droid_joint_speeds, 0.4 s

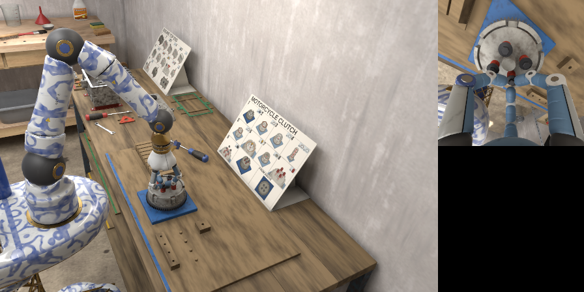R joints -34 19 -53 129 22 42 58, 392 -75 116, 0 0 -100, -4 -100 0, 15, tips 0 -15 133, 13 7 133, -14 7 133. Torso joints 535. Base. Camera -36 -923 919, 51 66 -56, 82 -57 7

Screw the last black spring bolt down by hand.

[0.42, -0.14, 0.50, 0.02, -0.30, -0.08, -1.81, 0.89, 0.000, 0.000, 0.000, 0.000, 0.000, 0.000, 0.000, 0.000, 0.000, 0.000, 0.000, 0.000, 0.000]
